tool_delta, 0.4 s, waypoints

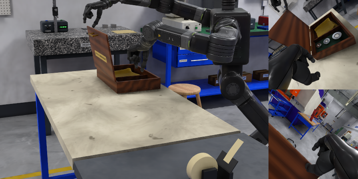R -233 225 1981, -34 90 -28, -70 -44 -57, 27, tips 15 18 125, 15 76 125, 6 44 75, -10 40 66, -21 39 59. L 24 383 1649, -6 99 10, 53 12 -84, 18, tips 15 -24 124, 15 -70 125, 6 -44 74, -10 -40 66, -21 -39 59. Base. Camera 535, 0 28 96, 100 0 0

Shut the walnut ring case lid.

R500500501500500500501t500500499i499500500m500500500r500501500l500500500 L499499502500500500501t500500500i500500500m500500500r500500500l501499499 B500500500
